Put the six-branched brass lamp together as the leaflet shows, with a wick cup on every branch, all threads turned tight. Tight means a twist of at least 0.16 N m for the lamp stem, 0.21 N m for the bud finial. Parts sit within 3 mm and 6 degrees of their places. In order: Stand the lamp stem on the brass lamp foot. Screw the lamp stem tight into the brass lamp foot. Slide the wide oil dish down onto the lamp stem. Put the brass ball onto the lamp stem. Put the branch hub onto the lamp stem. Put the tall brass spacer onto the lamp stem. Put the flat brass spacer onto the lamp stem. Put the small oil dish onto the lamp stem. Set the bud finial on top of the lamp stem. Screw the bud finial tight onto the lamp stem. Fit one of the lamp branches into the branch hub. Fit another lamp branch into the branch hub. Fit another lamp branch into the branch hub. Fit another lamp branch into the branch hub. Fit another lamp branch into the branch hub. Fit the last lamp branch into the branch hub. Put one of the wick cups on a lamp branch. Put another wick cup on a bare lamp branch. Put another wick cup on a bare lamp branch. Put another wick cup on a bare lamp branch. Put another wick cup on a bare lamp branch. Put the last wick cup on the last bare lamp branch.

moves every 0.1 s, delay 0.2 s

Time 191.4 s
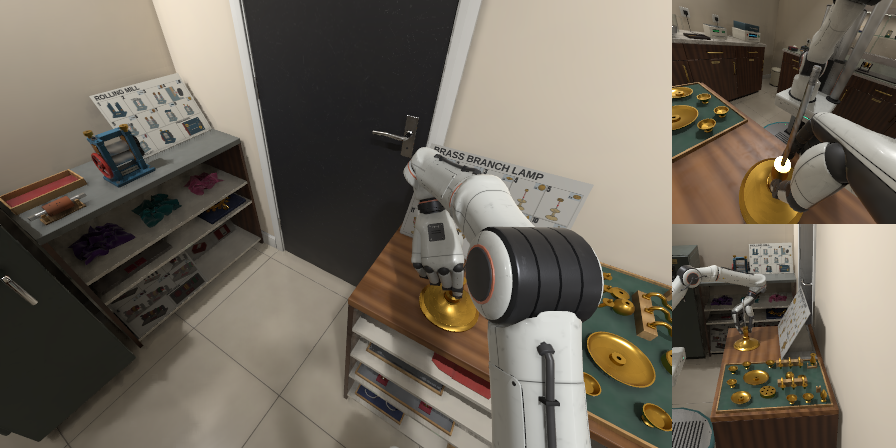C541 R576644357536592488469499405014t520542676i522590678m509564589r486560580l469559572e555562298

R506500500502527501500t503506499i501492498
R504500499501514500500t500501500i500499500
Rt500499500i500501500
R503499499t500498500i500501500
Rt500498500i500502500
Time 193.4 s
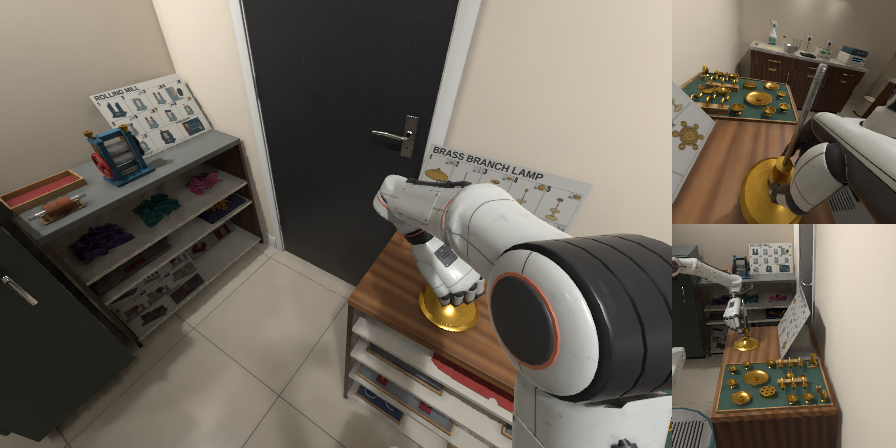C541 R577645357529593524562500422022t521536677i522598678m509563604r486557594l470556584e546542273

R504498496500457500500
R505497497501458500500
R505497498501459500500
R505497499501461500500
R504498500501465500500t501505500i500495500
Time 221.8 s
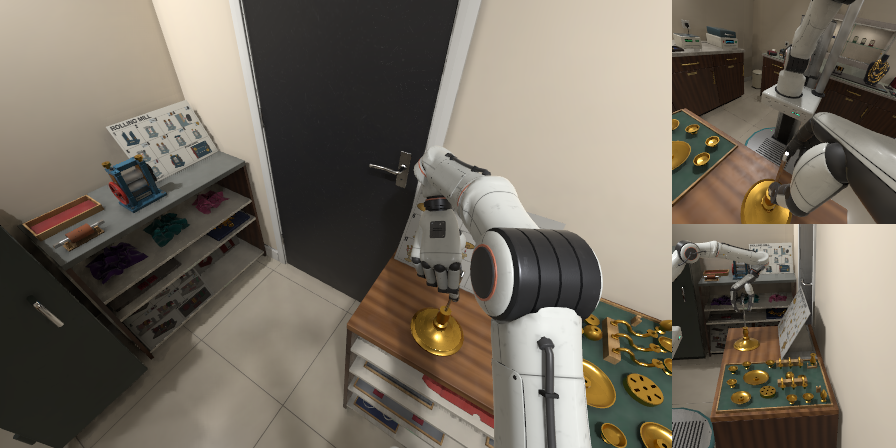C541 R575644357535593486462500408023t521535676i522598678m509562605r486557593l470555584e556562299

R531468485500492500500t500483500i500517500
R540473480499490500500t500482500i500517500
R545480477499490499500t500482500i500517500
R548484476499489499500t500483500i500515500
R549489476499488499500t500485500i500515499
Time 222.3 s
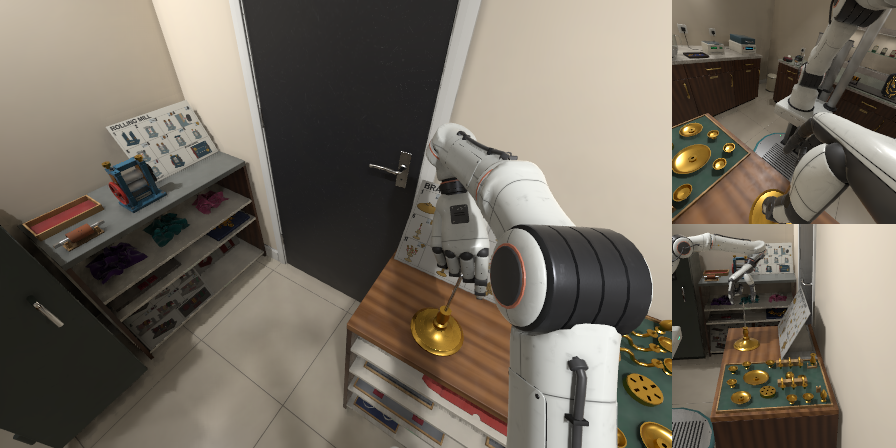C541 R585628353535593492476501403061t521510676i521623678m509562605r486557593l470555584e557554290

R549493476499487499500t500490500
R550497475499487499500i500505500
R549500476499487499500
R550505476499486499500
R548510476500486499500
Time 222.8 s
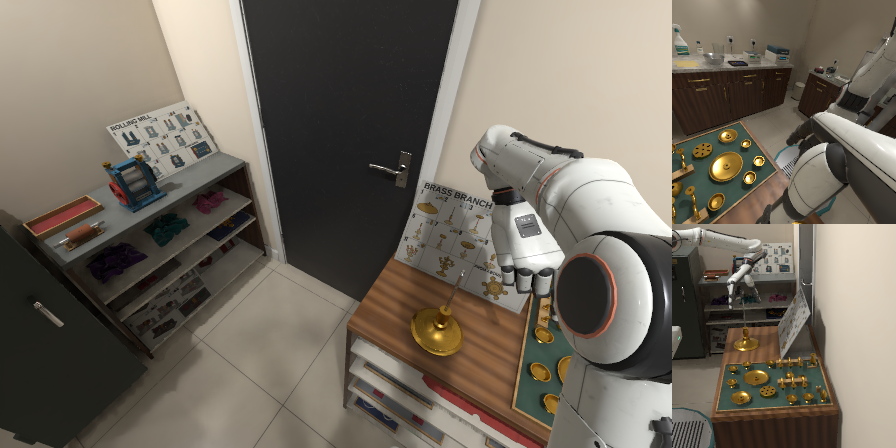C541 R611623342537593500499500400094t521488676i521645677m509562605r486557593l470555584e562544276

R548515476500486499500
R546520477500486499500
R541526480500486499500
R539531481500486499500
R534536482500487499500
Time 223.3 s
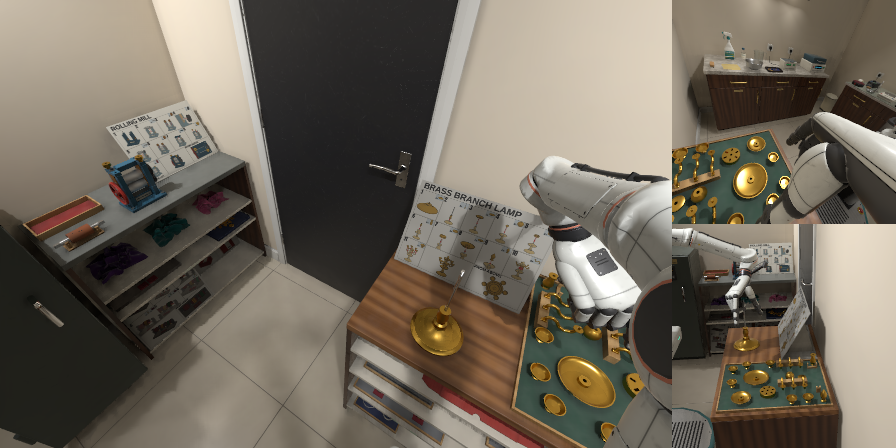C541 R637630330536593509525500403093t521488676i521645677m509562605r486557593l470555584e565539265

R531541484500487499500
R525546486500487499500
R519547489501489499500
R514549491501490500500
R510546493500491500500
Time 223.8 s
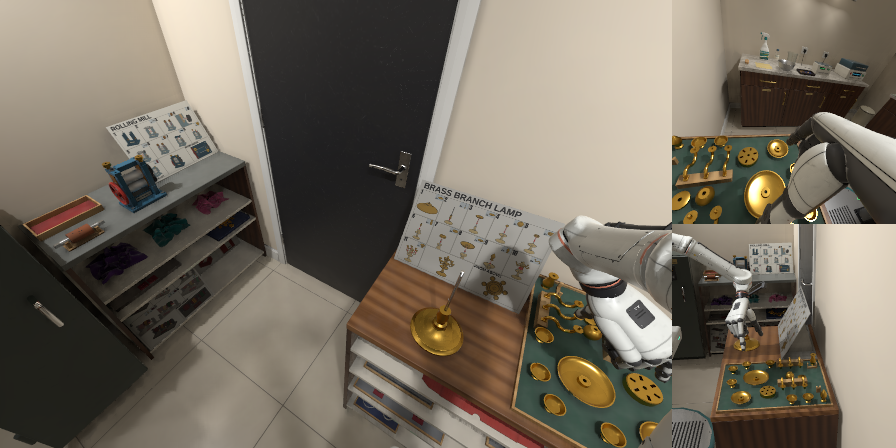C541 R656651323533593517549499413093t521488676i521645677m509562605r486557593l470555584e570539263

R506542495500493499500
R502535496501495499500
R500528497500496500500
R500520498500498500500
R500511499500499500500
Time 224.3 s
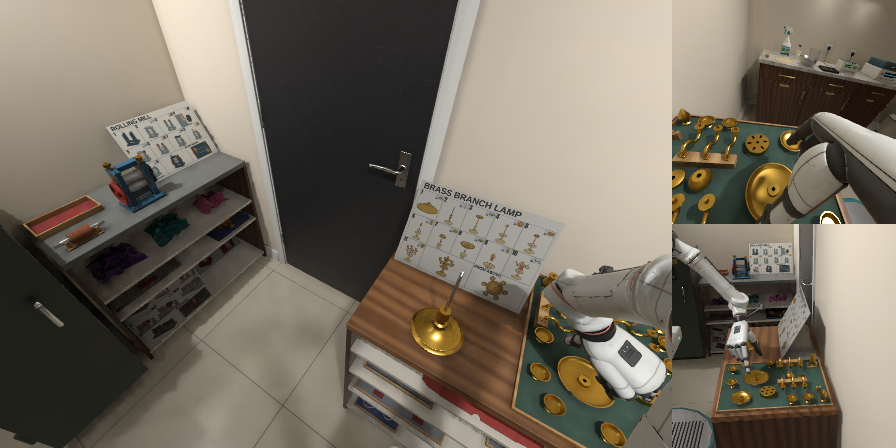C541 R661674321530593523561499421093t521488676i521645677m509562605r486557593l470555584e577544269

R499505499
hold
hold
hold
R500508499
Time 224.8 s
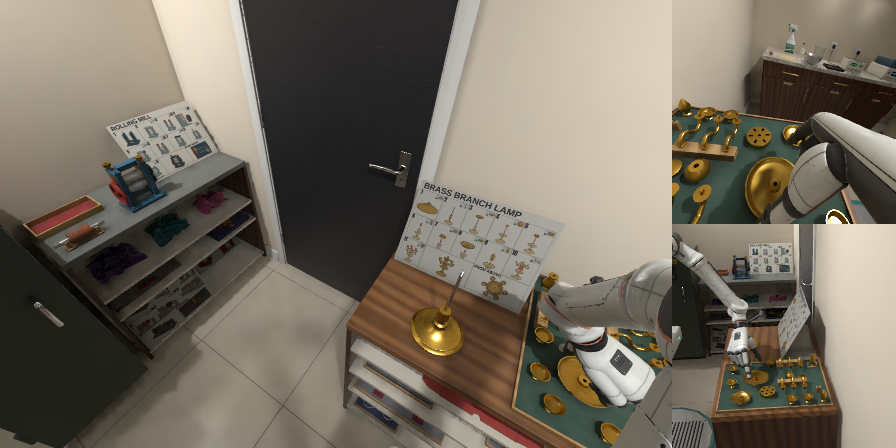C541 R661681321530593523563499423093t521488676i521645677m509562605r486557593l470555584e579546272

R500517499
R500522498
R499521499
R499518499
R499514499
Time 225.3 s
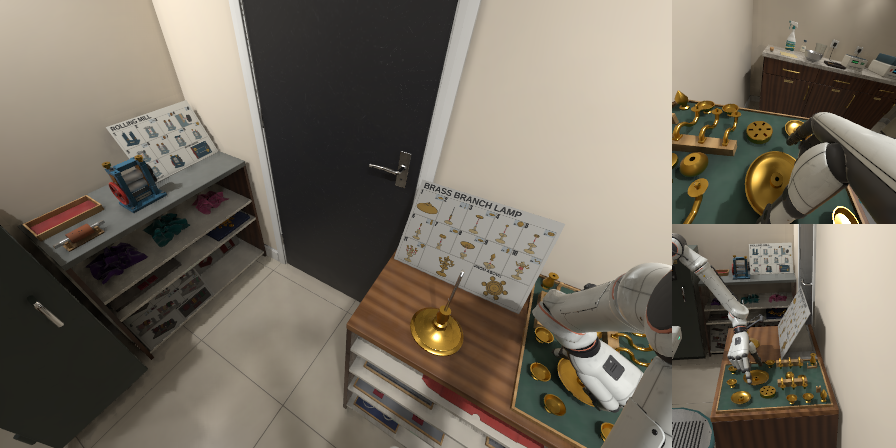C541 R661688320530593523563499423093t521488676i521645677m509562605r486557593l470555584e582549275

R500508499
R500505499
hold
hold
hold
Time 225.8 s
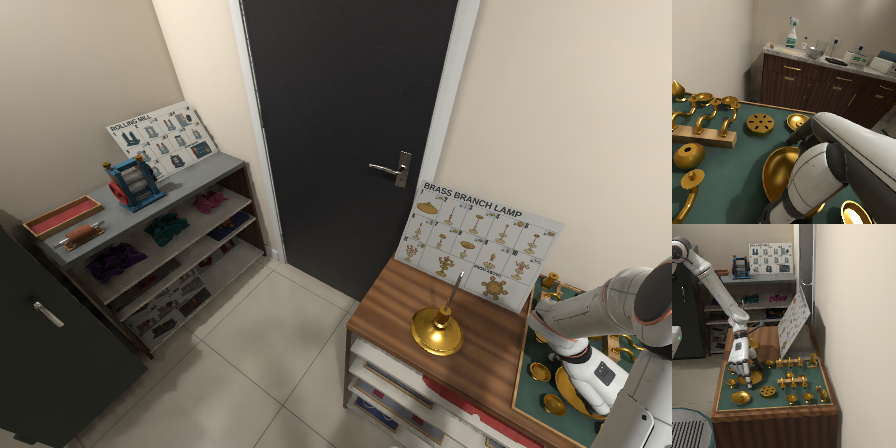C541 R661694320530593523563499423094t521488676i521645677m509562605r486557593l470555584e584553279

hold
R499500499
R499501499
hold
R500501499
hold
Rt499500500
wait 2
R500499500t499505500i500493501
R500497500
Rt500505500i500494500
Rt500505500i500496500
